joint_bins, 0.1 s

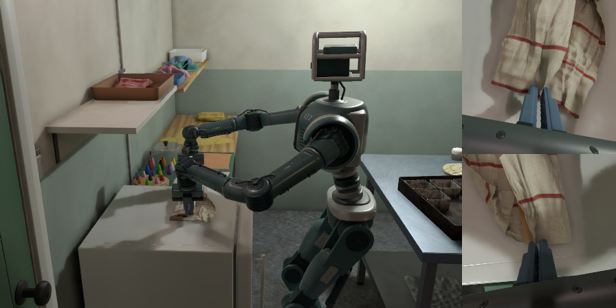R joints 77 18 -80 54 -87 79 114, 590 -84 48, -5 31 -95, 99 16 1, 3. L joints 62 39 -62 80 82 -81 -47, 542 183 41, 5 -34 -94, -99 -15 0, 7. Torso joints 407. Base. Camera 203 1672 773, 12 -94 -32, -99 -12 0

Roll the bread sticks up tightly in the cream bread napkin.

127 131 128 135 127 127 132 40 126 130 128 132 128 129 130 34 128 128 128 128
